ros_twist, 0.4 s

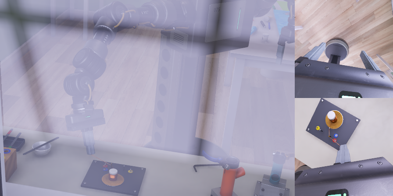R 454 -837 795, 42 -2 -91, -4 -100 0, 0. L 526 -44 999, 0 0 -100, 0 -100 0, 110. Camera 1580 -1496 1604, -72 55 -43, 58 81 8

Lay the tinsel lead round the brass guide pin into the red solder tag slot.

right_twist: {linear: {x: 0.000, y: -0.001, z: -0.002}, angular: {x: 0.00, y: 0.00, z: 0.01}}
right_gripper: {position: 0.003}
left_twist: {linear: {x: 0.000, y: 0.000, z: 0.000}, angular: {x: 0.00, y: 0.00, z: 0.00}}
left_gripper: {position: 0.110}
